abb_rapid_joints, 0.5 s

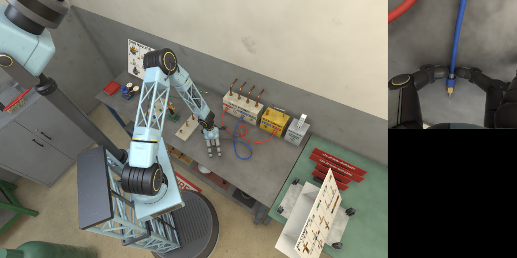R joints -61 62 -22 120 100 13 60, 471 322 5, 11 -3 -99, -33 -94 0, 10, tips 0 -19 158, 30 125 157, 0 15 160, -30 123 159. Torso joints 674. Base. Camera 278 -404 1344, 6 55 -84, 94 -32 -15
MoveAbsJ [-61.1,61.8,-22.0,119.9,99.8,13.5,60.2], vmax, fine, tool0;
g_MoveTo 10.3;
Set_thumb [0.0,-19.0,158.0];
Set_index [30.3,124.8,156.7];
Set_middle [0.0,14.7,160.2];
Set_ring [-30.3,122.8,158.7];
Set_torso [674.4];
Set_base [0.0,0.0,0.0];

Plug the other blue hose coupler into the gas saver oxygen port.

MoveAbsJ [-61.4,62.0,-22.4,119.9,101.5,13.9,58.7], vmax, fine, tool0;
g_MoveTo 0.0;
Set_thumb [0.0,0.6,145.9];
Set_index [30.3,116.7,163.2];
Set_middle [0.0,-15.5,139.6];
Set_ring [-30.3,117.1,163.3];
Set_base [-0.1,0.0,0.0];
